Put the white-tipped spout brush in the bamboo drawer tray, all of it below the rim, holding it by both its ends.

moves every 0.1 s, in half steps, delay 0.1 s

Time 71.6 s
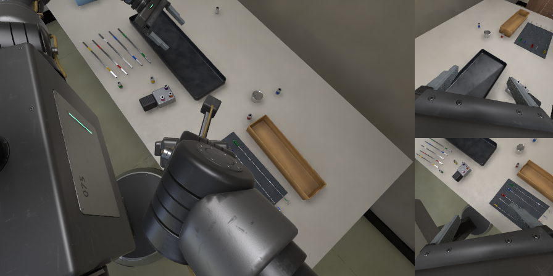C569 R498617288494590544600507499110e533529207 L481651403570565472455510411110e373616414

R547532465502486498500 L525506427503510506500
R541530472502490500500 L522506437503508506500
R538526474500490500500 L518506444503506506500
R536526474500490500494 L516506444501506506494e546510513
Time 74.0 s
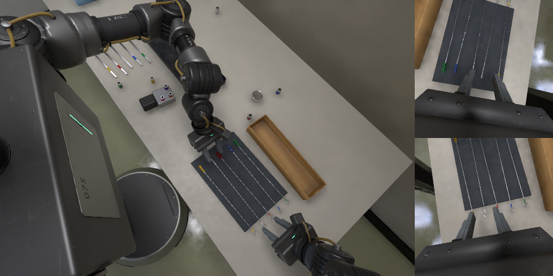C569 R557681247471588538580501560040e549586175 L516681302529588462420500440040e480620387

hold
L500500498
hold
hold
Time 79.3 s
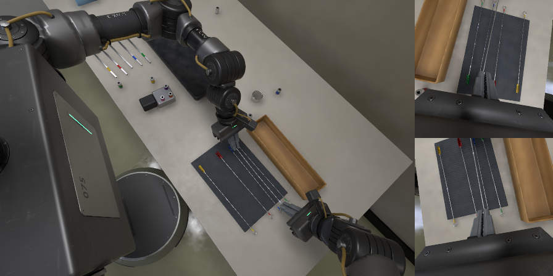C569 R574677264472588539581500559002e555586198 L538678313528588461419500441003e482614388

R589504563500504500500 L593500565500502498500
R589506563 L589502565
R576516554 L578514558
R561528544500502498500 L563528546
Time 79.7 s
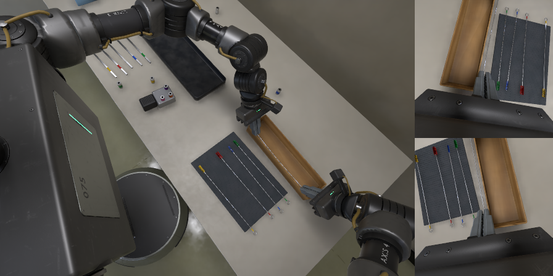C569 R592678277472587539582501558002e555593224 L557678326528587460418499442003e486610383

R535544527 L537544526502502500500
R515556510 L515554510
R504558502 L502556500
R502552500 L500548498500498498500
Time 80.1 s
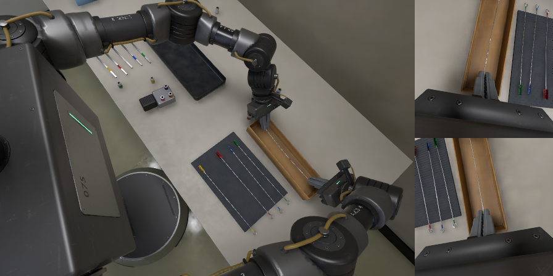C569 R598687282472588539582500557002e551607237 L564688331527587460418500443003e489614378

R500538500 L500536498
R498524500 L498524500
R500510500 L500510500
hold
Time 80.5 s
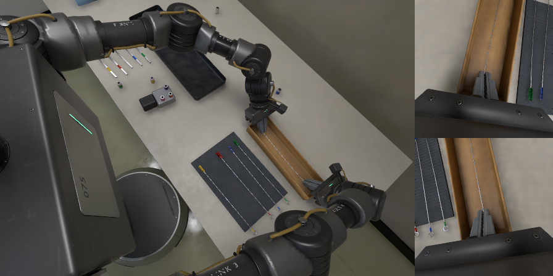C569 R599694282473588539582500557002e549613238 L564694331528587460418500443003e488617377

L500500498
hold
R500500498500500500520 L500500500500500500519
hold
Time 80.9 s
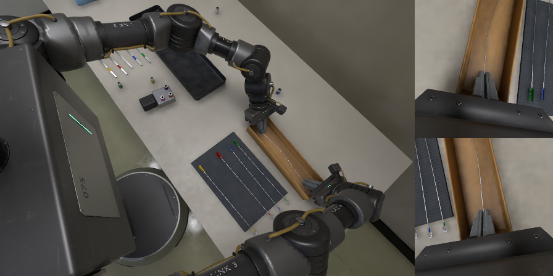C569 R598695282473588539582500557002e549613238 L564695331528587460418500443003e488617377

hold
hold
R500498500 L498498500
R500488500 L498488500
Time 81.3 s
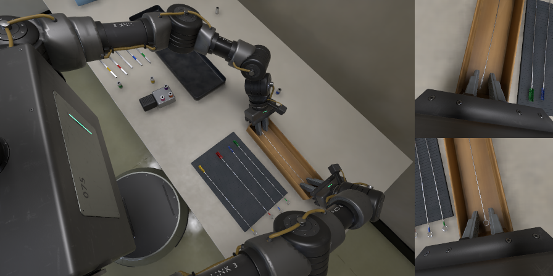C569 R598695282473588539582500557022e549613238 L564695331528587460418500443022e488617377

R500472500 L500472500
R500446500 L500446500
R500424500 L498426500
R503410494e514426480 L495410507
